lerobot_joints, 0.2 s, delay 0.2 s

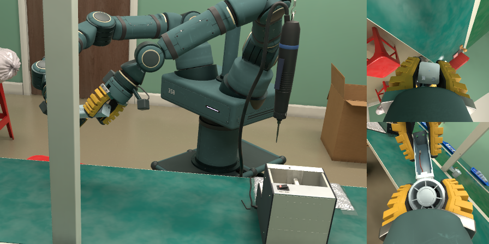R joints 12 81 48 54 9 45 46, 734 105 134, 13 95 -29, 80 7 60, 51. L joints 27 42 34 94 122 -20 124, 705 184 159, 60 -28 -75, 80 8 60, 27. Torso joints 7. Camera 1327 1143 615, -64 -67 -38, -74 67 7
{"right_j1.pos": 12.5, "right_j2.pos": 80.5, "right_j3.pos": 47.6, "right_j4.pos": 53.6, "right_j5.pos": 8.9, "right_j6.pos": 45.0, "right_j7.pos": 46.3, "right_grip.pos": 58, "left_j1.pos": 27.3, "left_j2.pos": 42.4, "left_j3.pos": 33.9, "left_j4.pos": 93.5, "left_j5.pos": 122.1, "left_j6.pos": -19.9, "left_j7.pos": 124.2, "left_grip.pos": 31, "t1.pos": 6.7}

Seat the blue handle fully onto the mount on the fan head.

{"right_j1.pos": 12.1, "right_j2.pos": 80.6, "right_j3.pos": 47.7, "right_j4.pos": 53.7, "right_j5.pos": 9.1, "right_j6.pos": 44.8, "right_j7.pos": 46.4, "right_grip.pos": 47, "left_j1.pos": 29.1, "left_j2.pos": 42.0, "left_j3.pos": 35.4, "left_j4.pos": 94.0, "left_j5.pos": 123.0, "left_j6.pos": -20.1, "left_j7.pos": 122.5, "left_grip.pos": 5, "t1.pos": 6.7}
